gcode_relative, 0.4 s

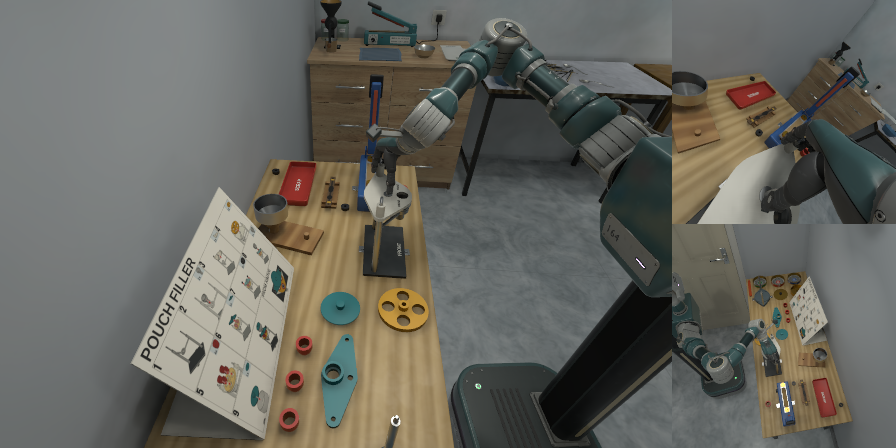R 497 -310 226, 10 0 -100, 24 -97 3, 89, tips 15 -4 125, 21 91 128, 3 108 125, -13 96 122, -28 95 107. Base. Camera 639 461 734, -3 -76 -65, -100 3 0

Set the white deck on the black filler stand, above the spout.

G91 G1 X0.0 Y0.0 Z-1.1 A0.0 B0.0 C0.0 S73.7
